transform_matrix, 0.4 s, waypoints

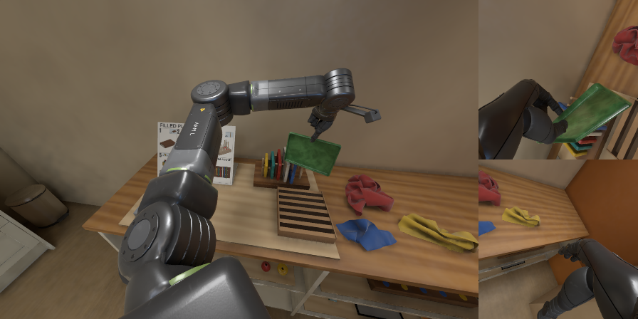R 503 -190 312, 0 0 -100, 100 0 0, 96, tips 15 -12 123, 21 106 124, 4 106 125, -13 107 122, -28 104 102. L 538 384 326, -7 25 -96, -93 -37 -3, 2, tips 15 -35 124, 16 -59 125, 6 -45 62, -10 -43 56, -22 -42 51. Base. Head 60 36. Camera 47 76 612, 40 70 -59, 86 -51 -2
right matrix: 0.000 1.000 -0.003 0.503 1.000 0.000 0.000 -0.190 0.000 -0.003 -1.000 0.312; gripper: 0.096; thumb: 0.015 -0.012 0.123; index: 0.021 0.106 0.124; middle: 0.004 0.106 0.125; ring: -0.013 0.107 0.122; little: -0.028 0.104 0.102
left matrix: 0.366 -0.928 -0.071 0.538 -0.893 -0.372 0.255 0.384 -0.263 -0.030 -0.964 0.326; gripper: 0.002; thumb: 0.015 -0.035 0.124; index: 0.016 -0.059 0.125; middle: 0.006 -0.045 0.062; ring: -0.010 -0.043 0.056; little: -0.022 -0.042 0.051
base: 0.000 0.000 0.000
head: 1.041 0.625

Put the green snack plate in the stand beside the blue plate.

right matrix: 0.000 1.000 -0.003 0.503 1.000 0.000 0.001 -0.189 0.001 -0.003 -1.000 0.312
left matrix: -0.067 -0.997 0.043 0.567 -0.963 0.076 0.258 0.422 -0.260 -0.024 -0.965 0.337; gripper: 0.000; thumb: 0.017 -0.047 0.119; index: 0.018 -0.047 0.120; middle: 0.006 -0.045 0.063; little: -0.021 -0.041 0.052
